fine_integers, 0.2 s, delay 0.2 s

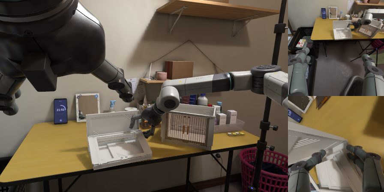R 705 -462 82, 66 -10 -74, -71 -40 -58, 51, tips 0 -34 145, 12 33 146, -12 34 147. L 503 105 364, 49 -64 -59, -79 -62 2, 126, tips 0 75 145, 12 -74 147, -12 -74 147. Camera 304 286 418, 44 -88 -20, -89 -45 2
70498,-46215,8168,-22171,14997,-9251,5076,0,-3434,14548,1152,3304,14648,-1151,3400,14655,50258,10504,36443,22357,-10772,11255,12610,0,7515,14544,1152,-7410,14652,-1151,-7410,14652

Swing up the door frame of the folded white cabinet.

67706,-43863,14232,-21757,15431,-7498,5005,0,-3464,14545,1151,3276,14667,-1151,3175,14656,50258,10502,36433,22352,-10769,11269,12610,0,7516,14543,1151,-7410,14652,-1152,-7410,14652
